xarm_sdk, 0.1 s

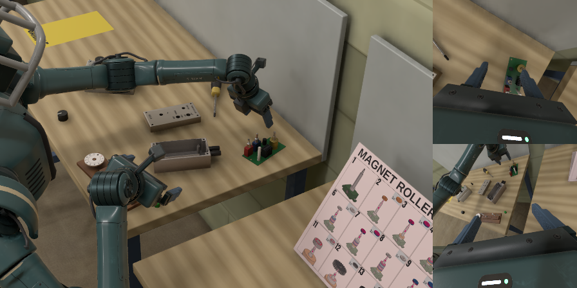R 365 -83 267, 43 72 -55, 71 -64 -29, 110. L 691 313 87, 34 23 -91, 57 -82 0, 70. Base. Camera 264 -1193 1247, 16 76 -63, 98 -19 2
right.set_servo_cartesian([364.5, -83.1, 266.6, -152.5, -51.8, 25.9])
right.set_gripper_position(850)
left.set_servo_cartesian([690.9, 313.2, 87.1, 180.0, -24.2, 34.9])
left.set_gripper_position(541)
base.move(0.0, 0.0, 0.0)

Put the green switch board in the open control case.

left.set_servo_cartesian([690.8, 311.3, 87.7, 179.9, -24.2, 34.8])
base.move(0.1, 0.0, 0.0)
